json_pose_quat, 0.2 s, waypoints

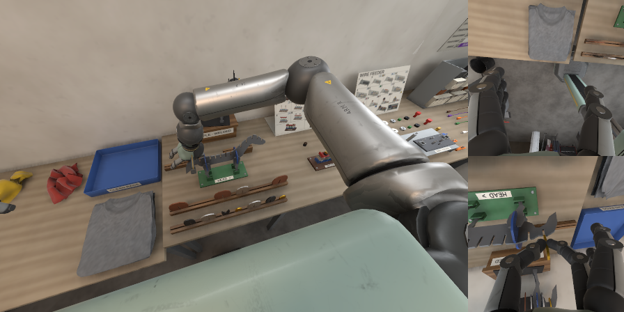R 545 45 215, 32 15 -94, -4 99 14, 0, tips 0 -8 145, 23 78 145, 0 8 146, -23 78 145. L 340 446 460, 0 0 -100, 0 -100 0, 126, tips 0 76 145, 23 -74 147, 0 -74 147, -23 -74 147. Base. Head -16 53. Camera 126 -18 754, 57 -17 -80, -28 -96 0
{"right": {"position": [0.545, 0.045, 0.215], "rotation": [0.161, -0.007, 0.984, 0.073], "gripper": 0.000, "thumb": [0.000, -0.008, 0.145], "index": [0.023, 0.078, 0.145], "middle": [0.000, 0.008, 0.146], "ring": [-0.023, 0.078, 0.145]}, "left": {"position": [0.340, 0.446, 0.460], "rotation": [0.001, 1.000, 0.000, -0.001], "gripper": 0.126, "thumb": [0.000, 0.076, 0.145], "index": [0.023, -0.074, 0.147], "middle": [0.000, -0.074, 0.147], "ring": [-0.023, -0.074, 0.147]}, "base": [0.000, 0.000, 0.000], "head": [-0.281, 0.931]}

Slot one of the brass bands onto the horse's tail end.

{"right": {"position": [0.545, 0.046, 0.211], "rotation": [0.159, -0.006, 0.984, 0.077], "thumb": [0.000, 0.005, 0.138], "middle": [0.000, -0.014, 0.134]}, "left": {"rotation": [0.001, 1.000, 0.000, -0.002]}, "head": [-0.279, 0.930]}
